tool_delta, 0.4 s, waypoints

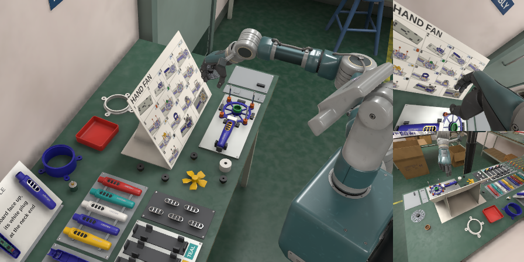R 106 988 1195, -1 100 0, -76 0 65, 36, tips 15 21 125, 24 72 126, 6 72 125, -10 40 66, -22 39 59. Base. Camera 1963, 4 72 69, 100 -5 0

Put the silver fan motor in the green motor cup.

R615530380501499500499t500501499i500500500m500500500r500500500l500500499
